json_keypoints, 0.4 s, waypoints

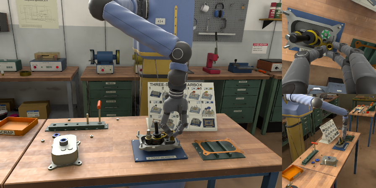R 813 -65 98, -9 2 -100, -24 97 4, 3, tips 0 -16 176, 15 18 179, -15 0 174. Base. Camera 1659 -272 552, -95 6 -31, 6 100 2
{"arm": {"points": [823.1, -67.6, 217.5, 815.4, -76.2, 97.5, 809.7, -53.7, 98.5], "thumb": [0.0, -16.4, 176.3], "index": [15.2, 18.4, 178.6], "middle": [-15.2, 0.2, 174.0]}, "base": [0.0, 0.0, 0.000]}

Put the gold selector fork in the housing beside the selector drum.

{"arm": {"points": [823.0, -67.1, 214.1, 814.9, -74.2, 94.1, 810.2, -54.8, 95.0], "thumb": [0.0, -6.5, 172.5], "index": [15.2, 2.4, 172.7], "middle": [-15.2, 0.0, 174.0]}}
